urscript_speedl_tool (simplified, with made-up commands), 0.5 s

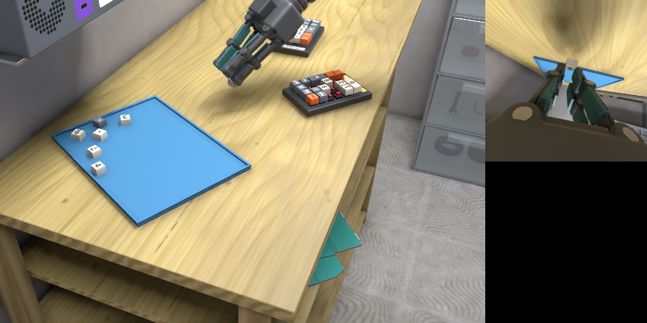R -15 459 874, -65 64 -41, 54 1 -84, 15. Camera 539, 1 61 79, 100 -1 0

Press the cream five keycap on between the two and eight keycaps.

speedl(in_tool([0.134, 0.097, -0.154, 0.11, -0.01, 0.08]), a=5)
rq_move(242)
